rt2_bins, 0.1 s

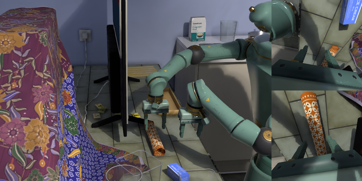R 643 -3 72, 0 0 -100, 100 5 0, 68. L 526 167 119, 3 -25 -97, 100 5 2, 60. Base. Camera 863 1388 776, -9 -93 -35, -100 10 0

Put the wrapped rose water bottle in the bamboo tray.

0 128 128 128 128 128 128 98 121 133 129 128 128 128 116 128 128 128
